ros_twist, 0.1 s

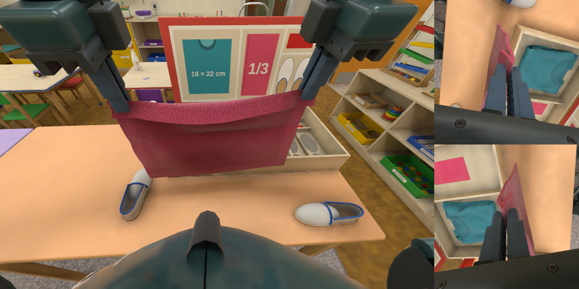R 356 -170 322, 14 1 -99, -99 -5 -14, 4. L 335 132 321, 14 1 -99, 99 6 14, 4. Base. Head -3 45. Camera 110 -4 446, 71 -4 -71, -5 -100 0

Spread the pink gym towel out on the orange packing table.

right_twist: {linear: {x: 0.000, y: 0.000, z: 0.000}, angular: {x: 0.00, y: 0.00, z: 0.00}}
right_gripper: {position: 0.000}
left_twist: {linear: {x: 0.000, y: 0.000, z: 0.000}, angular: {x: 0.00, y: 0.00, z: 0.00}}
left_gripper: {position: 0.000}
cmd_vel: {linear: {x: 0.000, y: 0.000}, angular: {z: 0.00}}
head: {pan: 0.00, tilt: 0.00}
